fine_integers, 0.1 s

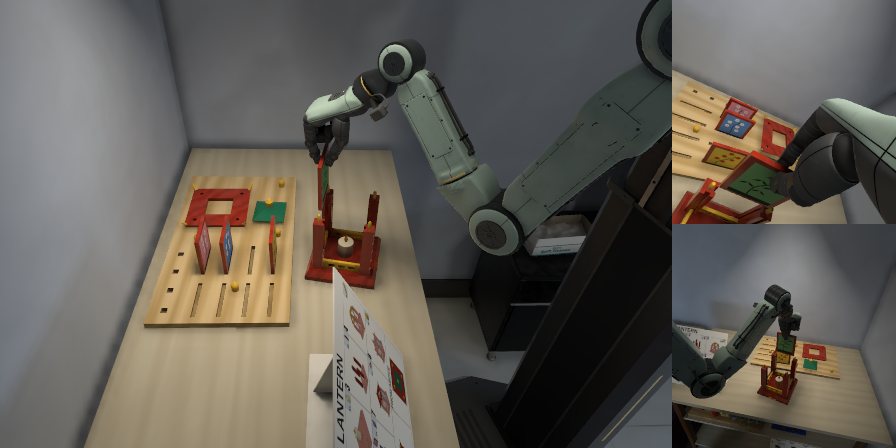R 410 -402 298, 4 -4 -100, 83 -55 6, 0, tips 19 45 149, 22 68 151, 8 54 78, -13 51 69. Base. Camera 648 402 846, -24 -71 -66, -96 29 3
40991,-40248,29827,27200,14574,283,0,1935,4526,14891,2163,6762,15062,838,5375,7803,-1346,5066,6895,0,0,0

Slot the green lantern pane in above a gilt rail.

40803,-39991,28721,27199,14302,372,0,1973,5262,14685,2285,5990,14829,836,5324,7821,-1343,5031,6949,11,2,-4
